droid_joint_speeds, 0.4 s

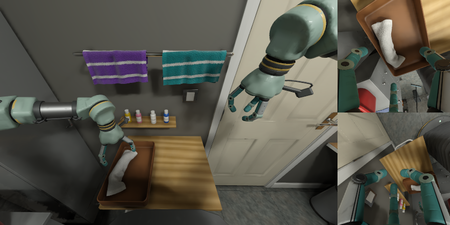R joints 121 51 -84 112 -119 131 77, 435 -255 424, 21 0 -98, -48 87 -10, 36, tips 0 -26 147, 22 13 146, -22 13 147. L joints 109 48 -113 116 -110 91 -49, 446 239 194, 1 0 -100, 7 -100 0, 126, tips 0 71 147, 61 -35 147, -62 -36 147. Torso joints 443. Base. Head 0 35. Camera 114 0 645, 82 0 -58, 0 -100 0

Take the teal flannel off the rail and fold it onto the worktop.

[-0.01, 0.01, 0.01, 0.02, 0.00, 0.00, 0.01, 0.75, 0.000, 0.000, 0.000, 0.000, 0.000, 0.000, 0.000, 0.000, 0.000, -0.01, 0.00, 0.01, 0.01, -0.01, 0.00, 0.01, 0.11, 0.000, 0.000, 0.000, 0.000, 0.000, 0.000, 0.000, 0.000, 0.000, 0.090, 0.000, 0.000, 0.000, 0.00, 0.00]
